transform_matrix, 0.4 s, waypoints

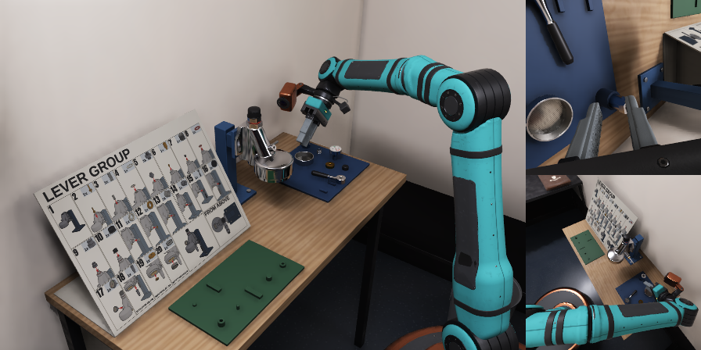R 723 53 106, -20 67 -71, -31 65 70, 28. Base. Camera -399 919 906, 70 -45 -55, -55 -84 -1
matrix: -0.928 -0.312 -0.203 0.723 -0.364 0.645 0.672 0.053 -0.078 0.697 -0.712 0.106; gripper: 0.028
base: 0.000 0.000 0.000

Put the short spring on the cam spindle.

matrix: -0.938 -0.345 -0.030 0.761 -0.346 0.932 0.108 -0.034 -0.009 0.112 -0.994 0.060
base: 0.000 0.000 -0.001
